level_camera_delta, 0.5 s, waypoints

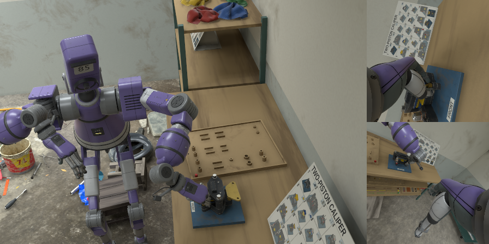R -469 925 1148, 1 100 0, 83 -1 -56, 96, tips 15 -12 123, 21 106 124, 4 106 125, -13 107 122. L -7 1120 1128, 28 86 42, -87 5 50, 8, tips 16 -30 124, 16 -62 125, 7 -44 66, -10 -41 58. Base. Camera 2014, -4 55 83, 100 7 0

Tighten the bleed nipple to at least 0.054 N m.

R500500500 L500500500500502500492t499495500i499505500m499500509r500500508 B500500500
